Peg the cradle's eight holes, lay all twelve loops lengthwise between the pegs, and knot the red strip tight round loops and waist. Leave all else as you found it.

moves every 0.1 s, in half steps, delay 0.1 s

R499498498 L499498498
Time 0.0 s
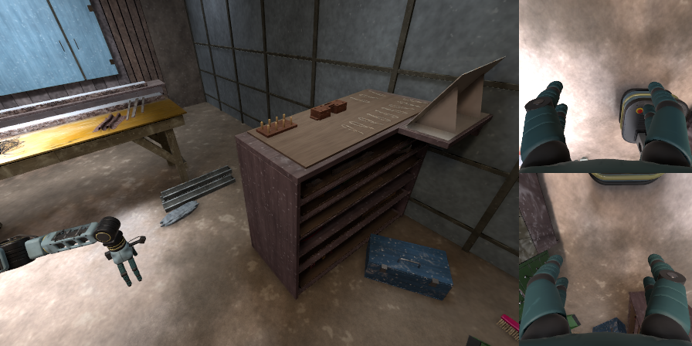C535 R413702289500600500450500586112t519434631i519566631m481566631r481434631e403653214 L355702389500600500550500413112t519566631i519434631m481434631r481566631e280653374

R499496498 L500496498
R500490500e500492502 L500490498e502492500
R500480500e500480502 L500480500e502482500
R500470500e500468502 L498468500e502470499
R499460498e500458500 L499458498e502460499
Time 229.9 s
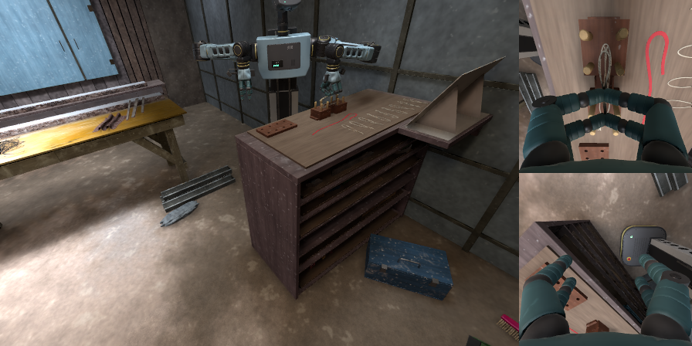C535 R475596571500600500504500600090t518447631i519553631m481553631r481447631e416545619 L586607565501600500554500416000t519503609i519493609m481495609r481504609e648565609

L502500504
hold
hold
hold
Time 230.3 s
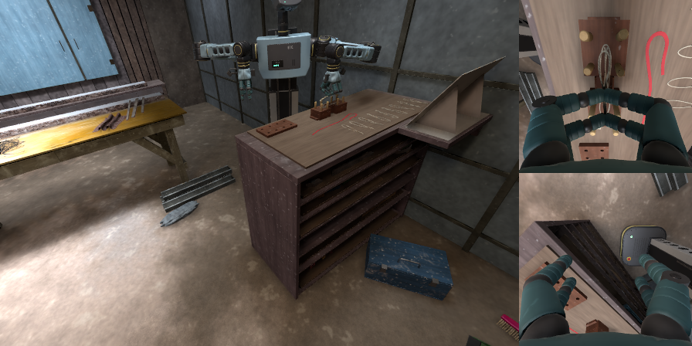C535 R475596571500600500504500600090t518447631i519553631m481553631r481447631e416545619 L587607565500600500554500416000t519503609i519493609m481495609r481504609e648565609

hold
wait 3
L501512503
L501526503
L502538504
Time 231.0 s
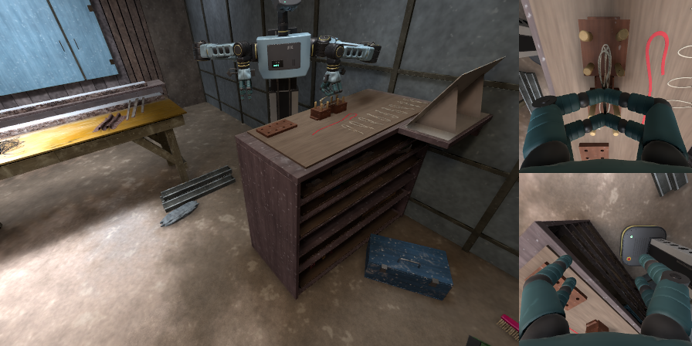C535 R475596571500600500504500600090t518447631i519553631m481553631r481447631e416545619 L587607565500600500554500416000t519503609i519493609m481495609r481504609e648565609

L501540503
L502540504
L501538503t500486487i500520480m500520480
L502526504t500494492i500512487m500512487r500488487
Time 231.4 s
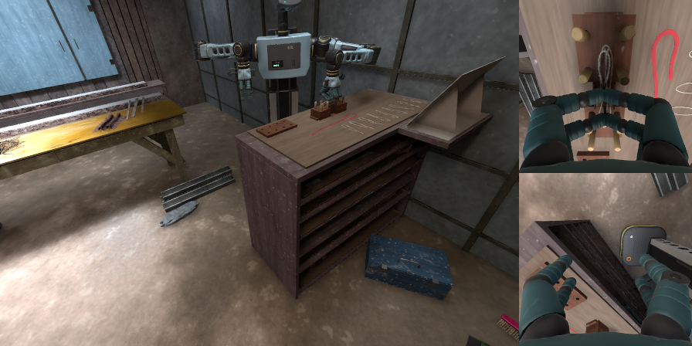C535 R475596571500600500504500600090t518447631i519553631m481553631r481447631e416545619 L587614566500600500554500416000t519503609i519493609m481495609r481504609e648567610

Lt500510499i500496497m500495497r500506497
L501502503t500520500i500483500m500482500r500519500
Li500481502m500480501r500521501
Lt500514501r500516502
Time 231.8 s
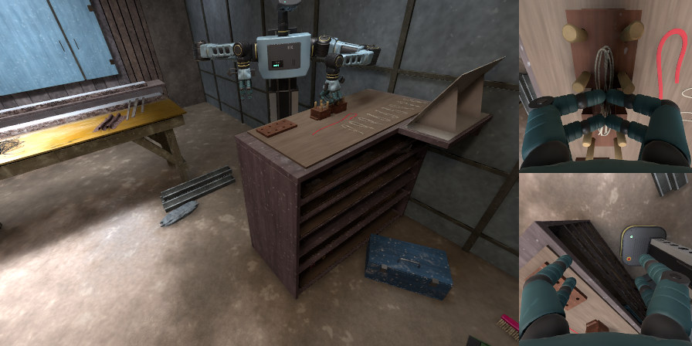C535 R475596571500600500504500600090t518447631i519553631m481553631r481447631e416545619 L587618566500600500554500416006t519512608i519489607m481490608r481510608e649568611

hold
Lm500497500
Lr500501500
hold
hold
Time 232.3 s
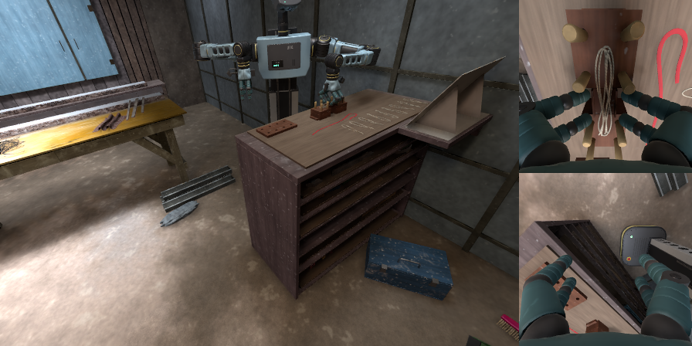C535 R475596571500600500504500600090t518447631i519553631m481553631r481447631e416545619 L587618566500600500554500416034t519525609i519475610m481475609r481525610e649568611

hold
L499494502
L499464502
L508436503500504500500
L547432508500520500500
L590450514500540500500
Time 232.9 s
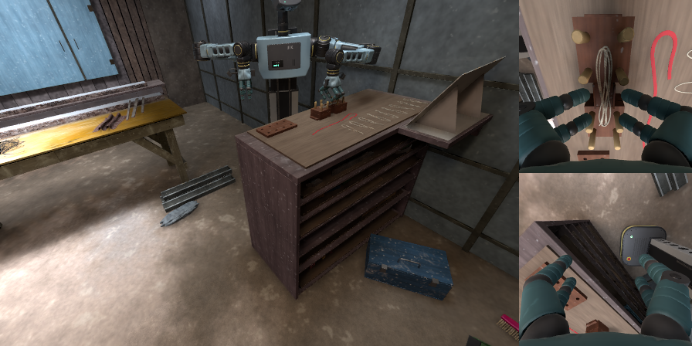C535 R475596571500600500504500600090t518447631i519553631m481553631r481447631e416545619 L588611566500600500553500415034t519525609i519475610m481475609r481525610e649567610

L625470520500554500500
L638482521500558500500
L644494523500554500500
L643504524501550498500
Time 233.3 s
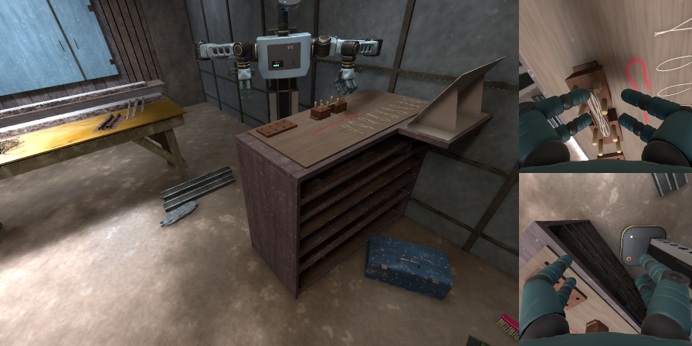C535 R475596571500600500504500600090t518447631i519553631m481553631r481447631e415545619 L609606569499600500525500403034t519525609i519475610m481475609r481525610e657561625

L645512525499546497500
L647514526499546497500
L649518526499544497500
L648518527499544497500
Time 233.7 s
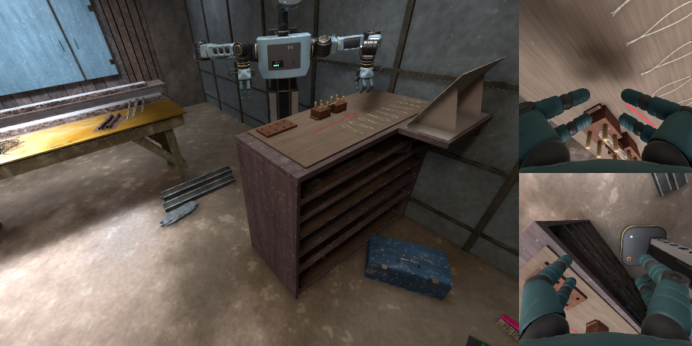C535 R475596571500600500504500600090t518447631i519553631m481553631r481447631e416545619 L634608573499600500496500400034t519525609i519475610m481475609r481525610e660554643

L647518526499544497500e498486548
L647518526499546497500
L647518526500546500500
L647520526501546498500
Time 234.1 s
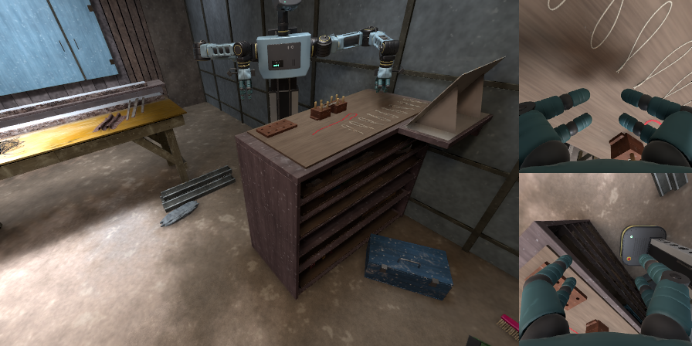C535 R475596571500600500504500600090t518447631i519553631m481553631r481447631e416545619 L660611577499600500470500405034t519525609i519475610m481475609r481525610e660550653

L647520526499546497500
L648520525499546497500
L648518525499546497500
L645520525499544497500
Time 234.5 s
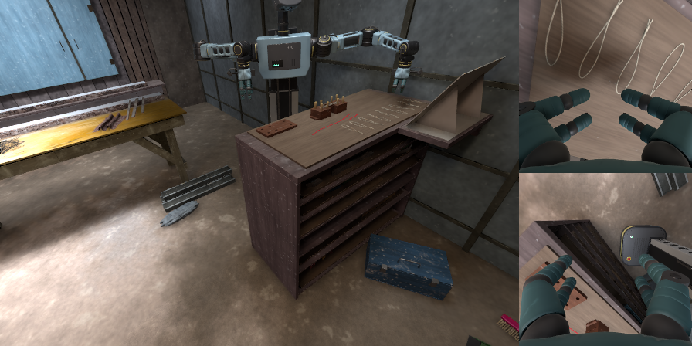C535 R475596571500600500504500600090t518447631i519553631m481553631r481447631e416545619 L687614581499600500445499417034t519525609i519475610m481475609r481525610e660550653

L646520524499544497500
L637518523499542497500
L594514517499530497500
L544508509
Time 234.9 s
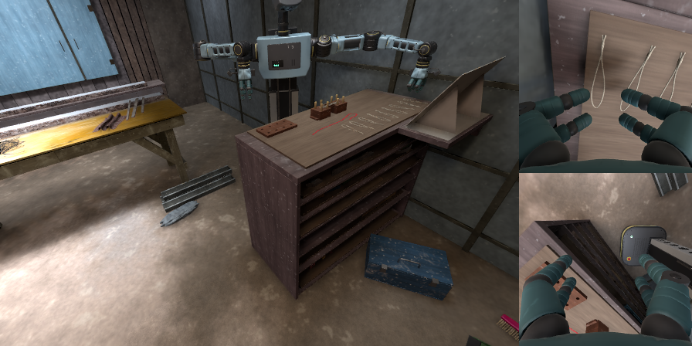C535 R476596571500600500504500600090t518447631i519553631m481553631r481447631e416545619 L712618586498600500425499433034t519525609i519475610m481475609r481525610e660555643

L511502502500506496500
hold
hold
L493518496500504500500
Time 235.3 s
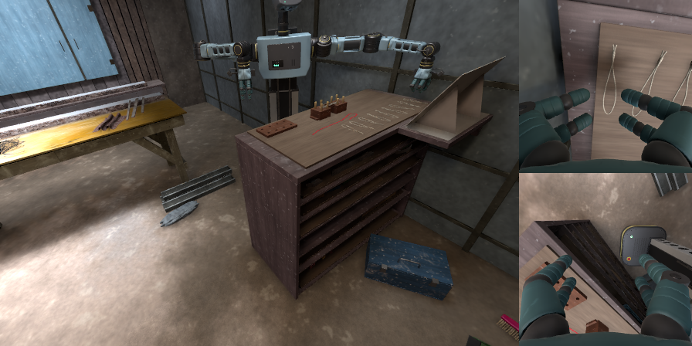C535 R475596571500600500504500600090t518447631i519553631m481553631r481447631e415545619 L715618586500600500422500437034t519525609i519475610m481475609r481525610e660557639

L491538492500510500500
L490552489500512500500
L491554492500512500500
L492550495
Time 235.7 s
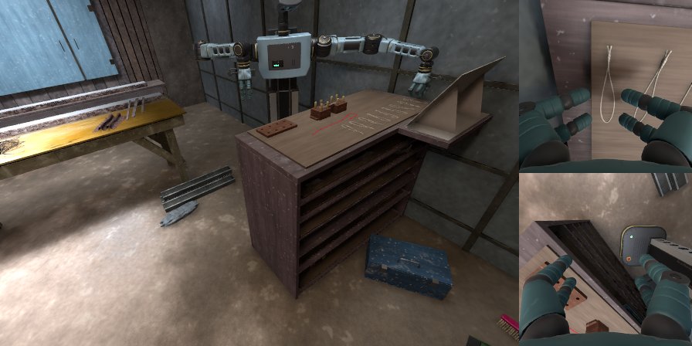C535 R476596571500600500504500600090t518447631i519553631m481553631r481447631e416545619 L714625585500600500419500441034t519525609i519475610m481475609r481525610e660558638

L496544500t500495500i500505500m500505500r500495500
L497528501
L499512502498500499500
Lt500495500i500505500m500505500r500495500
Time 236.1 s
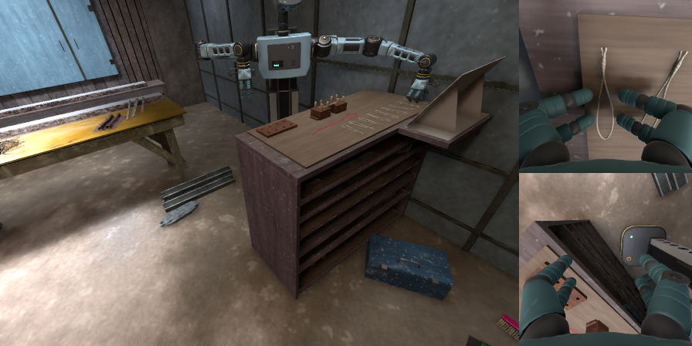C535 R475596571500600500504500600090t518447631i519553631m481553631r481447631e416545619 L714632584500600500418500443026t519521609i519478609m481479609r481522609e659561635

Lt500495500i500505500m500505500r500495500
Lt500495500i500505500m500505500r500495500
Lt500495500i500505500m500505500r500495500
L499502502t500495500i500505500m500505500r500495500
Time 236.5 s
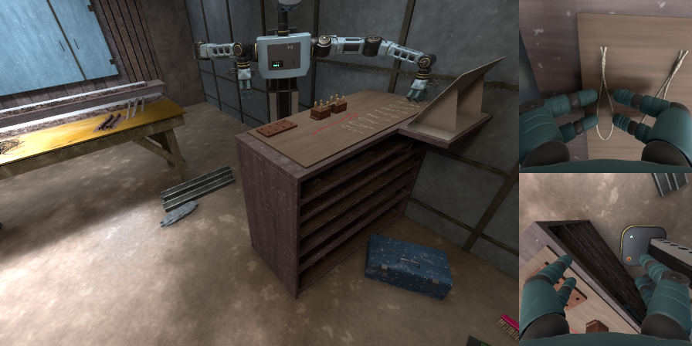C535 R475596571500600500504500600090t518447631i519553631m481553631r481447631e416545619 L714632584500600500418500443015t519515609i519484609m481484609r481516609e659560635

Lt500495500i500505500m500504500r500495500
Lt500495501i500504501m500504501r500496501
Lt500496501i500504501m500504501r500496501
Lt500496501i500504501m500504501r500496501
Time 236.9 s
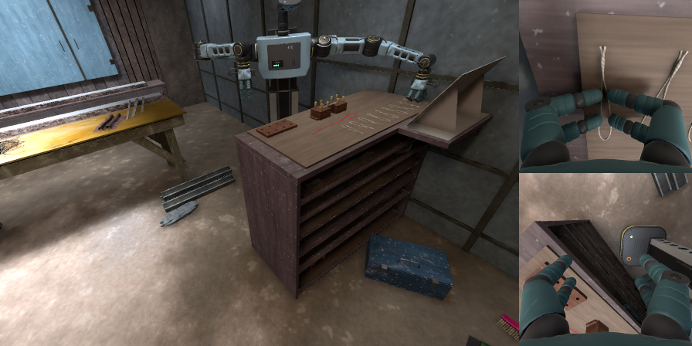C535 R475596571500600500504500600090t518447631i519553631m481553631r481447631e416545619 L714632584500600500418500443003t519509609i519489609m481489608r481511609e659560635

Lt500495500i500505500m500505500r500495500
Lt500495500i500505500m500505500r500495500
Lt500495500i500505500m500505500r500495500
Lt500495500i500505500m500505500r500495500
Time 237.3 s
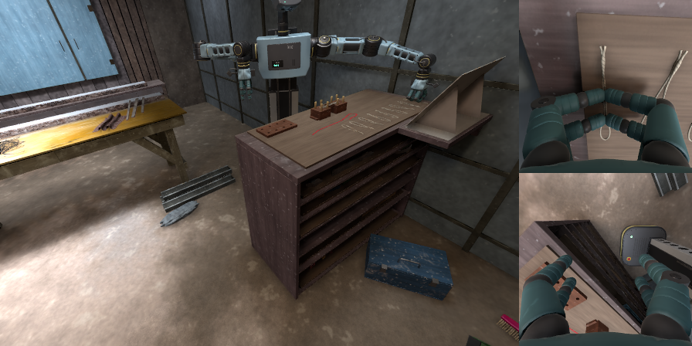C535 R475596571500600500504500600090t518447631i519553631m481553631r481447631e416545619 L714632584500600500418500443000t519505610i519493609m481493609r481506609e659560635

Li500506499m500505499r500495499
Lm500506499r500494499
Li500507498
Li500505498
Lt500492493i500510491m500510491r500490491
Lt500487488i500518483m500517483r500483483
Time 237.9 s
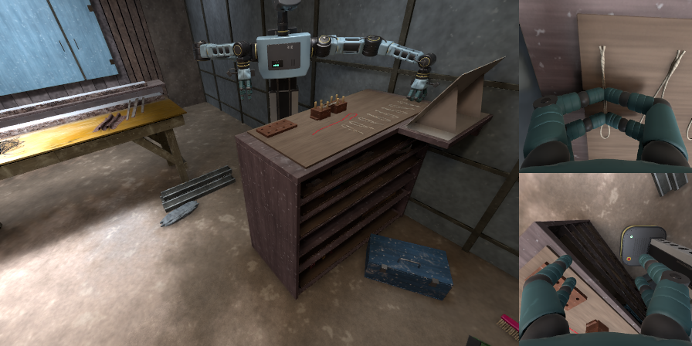C535 R475596571500600500504500600090t518447631i519553631m481553631r481447631e416545619 L714631584500600500418500443000t519504612i519493612m481494612r481506612e659560635

Lt500484484i500522476m500522476r500478476
Lt500485485
Li500521478m500521478r500479478
hold
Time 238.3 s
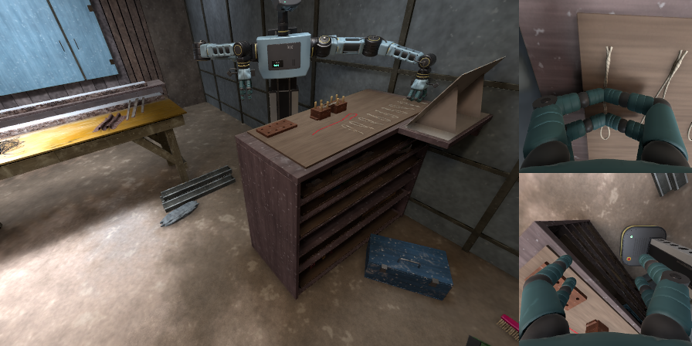C535 R475596571500600500504500600090t518447631i519553631m481553631r481447631e416545619 L714632584500600500418500443000t519503610i519493610m481495610r481505610e659560635

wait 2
L499498502
L496470502
L488438500500498500500
L457424497500486500500
L422432493500472500500
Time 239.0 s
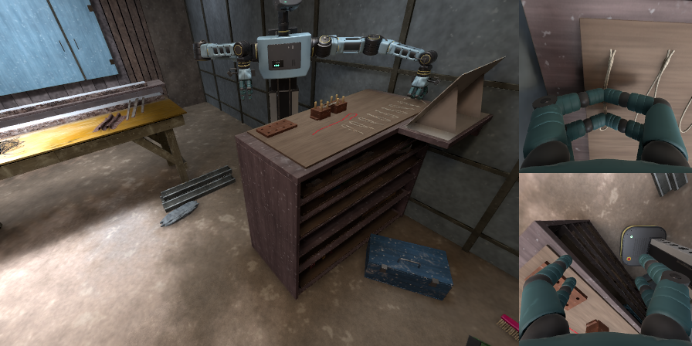C535 R476596571500600500504500600090t518447631i519553631m481553631r481447631e416545619 L713626584500600500418500442000t519503610i519493610m481495610r481505610e660559637

L387450488500458500500e504466569
L368462485500450500500
L355468482499446502500
L354470481501446503500
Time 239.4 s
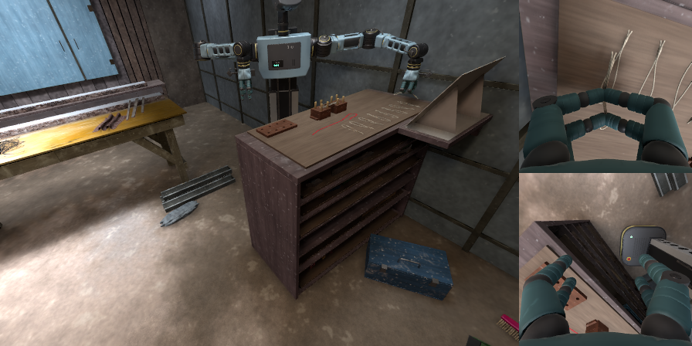C535 R475596571500600500504500600090t518447631i519553631m481553631r481447631e416545619 L694617581501600500435501424000t519503610i519493610m481495610r481505610e660552648

L353470483501446503500
L353470483501446503500
L353472483501446503500
L353472483501446503500
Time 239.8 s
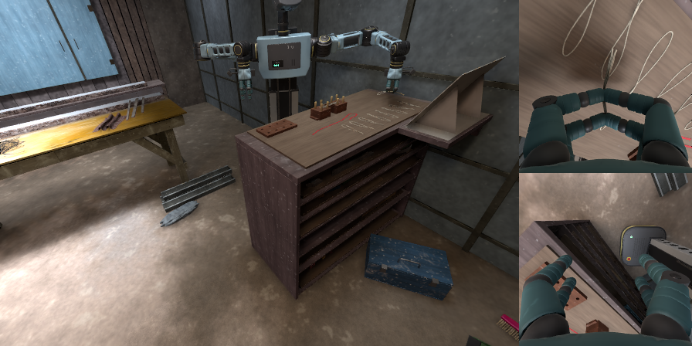C535 R475596571500600500504500600090t518447631i519553631m481553631r481447631e416545619 L669612578501600500462500407000t519503610i519493610m481495610r481505610e660549653

L354472481501446503500
L354470481501446503500
L354470481501446503500
L354472481499448502500
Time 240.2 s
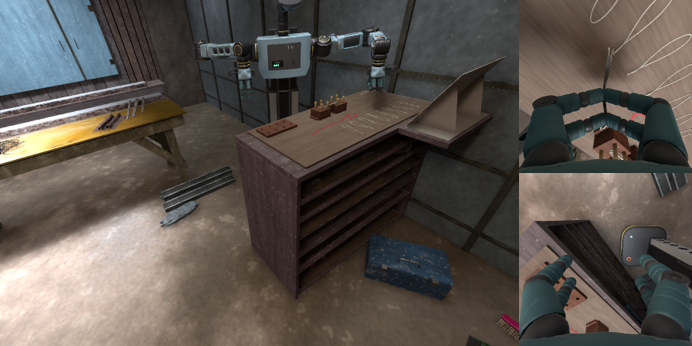C535 R475596571500600500504500600090t518447631i519553631m481553631r481447631e416545619 L644607574501600500494500400000t519503610i519493610m481495610r481505610e660550650

L355478482499448502500
L360484482499450502500
L369492483501456503500
L378500484501464503500e475532404
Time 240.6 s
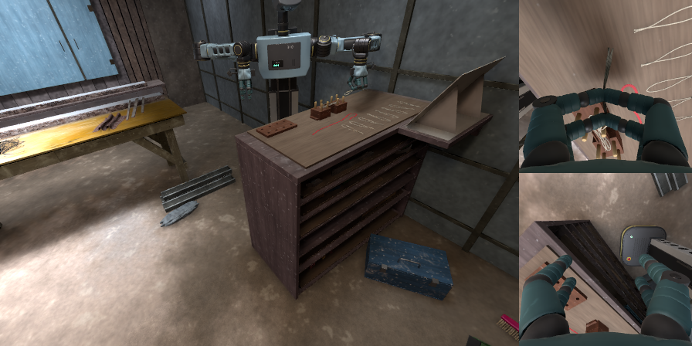C535 R475596571500600500504500600090t518447631i519553631m481553631r481447631e416545619 L619604570501600500525499403000t519503610i519493610m481495610r481505610e660556637

L382506485501468503500
L385510487499468502500
L385514487499468502500
L392514488499470502500
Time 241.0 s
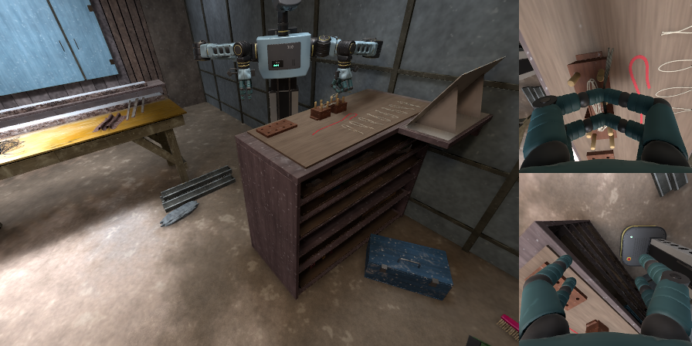C535 R475596571500600500504500600090t518447631i519553631m481553631r481447631e416545619 L599605567501600500544500410000t519503610i519493610m481495610r481505610e655562620

L424510492499480502500
L462504497
hold
hold
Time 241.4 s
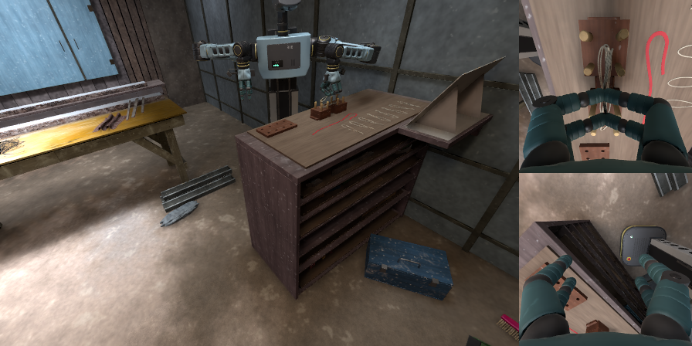C535 R475596571500600500504500600090t518447631i519553631m481553631r481447631e416545619 L586607566501600500554499416000t519503610i519493610m481495610r481505610e648566609

hold
hold
hold
L499512502
